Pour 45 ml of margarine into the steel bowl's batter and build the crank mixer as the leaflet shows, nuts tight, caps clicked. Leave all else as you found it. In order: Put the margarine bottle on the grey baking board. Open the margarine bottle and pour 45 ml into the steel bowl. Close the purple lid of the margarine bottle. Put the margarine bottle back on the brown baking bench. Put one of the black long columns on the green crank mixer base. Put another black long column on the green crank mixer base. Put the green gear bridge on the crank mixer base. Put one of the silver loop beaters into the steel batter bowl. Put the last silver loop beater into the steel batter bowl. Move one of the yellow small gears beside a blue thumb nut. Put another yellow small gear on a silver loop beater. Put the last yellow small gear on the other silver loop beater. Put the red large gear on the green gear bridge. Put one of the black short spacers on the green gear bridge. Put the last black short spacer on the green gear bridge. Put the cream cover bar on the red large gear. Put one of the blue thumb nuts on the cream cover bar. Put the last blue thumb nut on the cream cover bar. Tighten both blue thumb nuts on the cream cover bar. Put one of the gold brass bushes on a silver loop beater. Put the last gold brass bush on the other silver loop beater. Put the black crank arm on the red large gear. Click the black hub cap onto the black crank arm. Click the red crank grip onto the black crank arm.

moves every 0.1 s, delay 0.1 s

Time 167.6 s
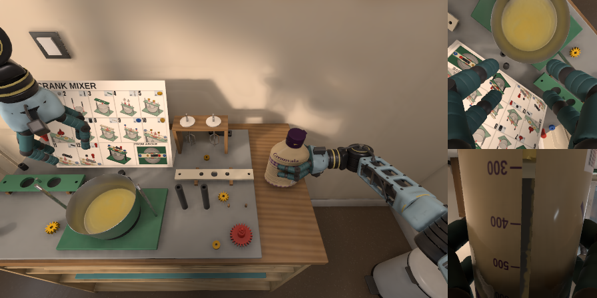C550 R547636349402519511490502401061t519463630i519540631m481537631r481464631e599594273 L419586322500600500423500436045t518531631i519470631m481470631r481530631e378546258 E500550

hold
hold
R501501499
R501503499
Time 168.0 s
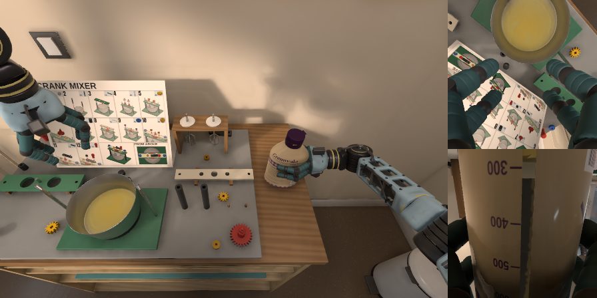C550 R547636349402519511490502401061t519463630i519540631m481537631r481464631e599594273 L419586322500600500423500436045t518531631i519470631m481470631r481530631e378546258 E500550

R500504499
R500505498
R500505498
R500505498
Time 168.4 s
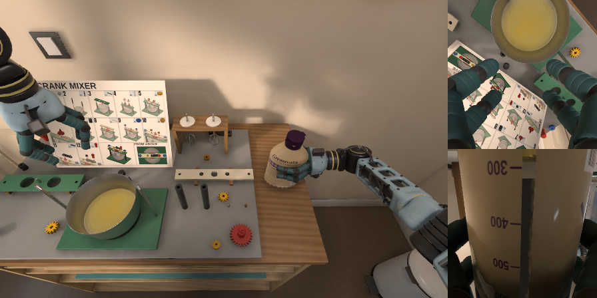C550 R547638349402519511490502401061t519463630i519540631m481537631r481464631e598594274 L419585321500600500423500436045t518531631i519470631m481470631r481530631e378546258 E500550

R500498499
hold
hold
R500499499
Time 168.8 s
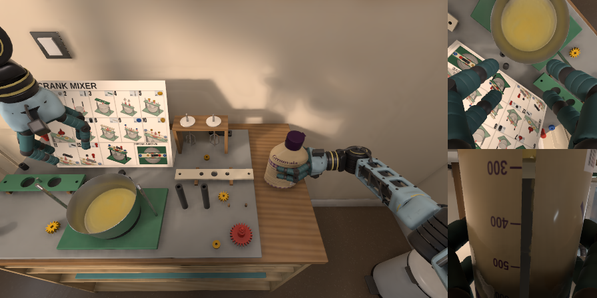C550 R547638350402519511490502401061t519463630i519540631m481537631r481464631e598594274 L419586322500600500423500436045t518531631i519470631m481470631r481530631e379546259 E500550

hold
hold
Rt499517497i500474495m500474494r500525494
Rt500505499i500492499m500492499r500508499
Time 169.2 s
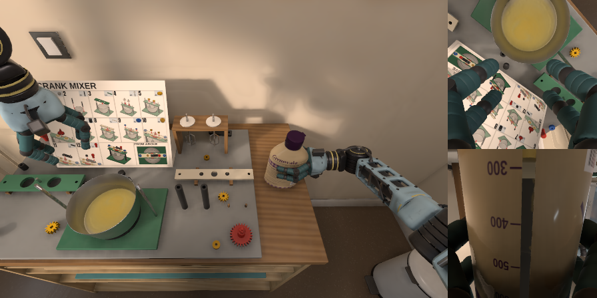C550 R547638349402519511490502401061t519463630i519540631m481537631r481463631e598594274 L419585322500600500423500436045t518531631i519470631m481470631r481530631e378546258 E500550

Rt500499500i500501500m500501500r500499500
Rt500497500i500503500m500503500r500497500
Rt500495500i500504500m500505500r500495500
Rt500483500i500517500m500517500r500482500
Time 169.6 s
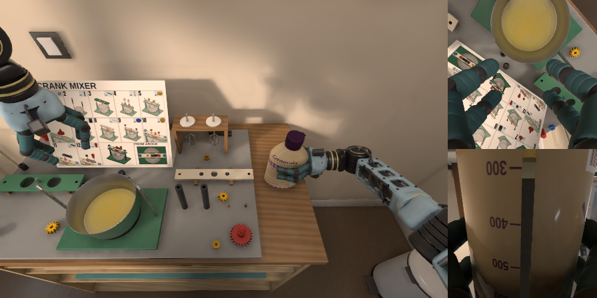C550 R547638349402519511490502401068t519459630i519544631m481541631r481460631e598594274 L419586322500600500423500436045t518531631i519470631m481470631r481530631e378546258 E500550

Rt500480500i500521499m500521499r500479499
Rt500487501i500512500m500514500r500486500
Ri500503500m500505500
Rt499501500i500498500
